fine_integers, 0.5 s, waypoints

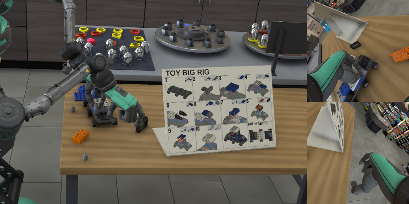R 502 -222 144, 1 0 -100, 94 -35 1, 39, tips 15 10 115, 15 84 116, 6 43 74, -10 41 66, -21 39 59. L 419 45 71, 1 6 -100, -95 31 1, 4, tips 16 -33 124, 16 -60 126, 7 -45 63, -10 -43 56, -22 -42 51. Base. Camera 350 -1650 969, 15 88 -46, 99 -12 8
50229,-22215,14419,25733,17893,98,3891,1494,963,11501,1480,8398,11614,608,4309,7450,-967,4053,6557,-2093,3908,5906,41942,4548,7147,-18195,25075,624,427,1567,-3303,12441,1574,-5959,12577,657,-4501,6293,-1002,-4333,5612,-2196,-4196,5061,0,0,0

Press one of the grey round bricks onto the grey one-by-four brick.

50236,-22217,14423,25732,17892,95,3900,1488,956,11499,1546,8353,11697,610,4310,7461,-974,4056,6500,-2147,3917,5841,41890,4470,7021,-18199,25088,658,1164,1603,-2904,12446,1578,-6503,12594,653,-4506,6289,-1013,-4355,5608,-2160,-4198,5051,8,-15,-2
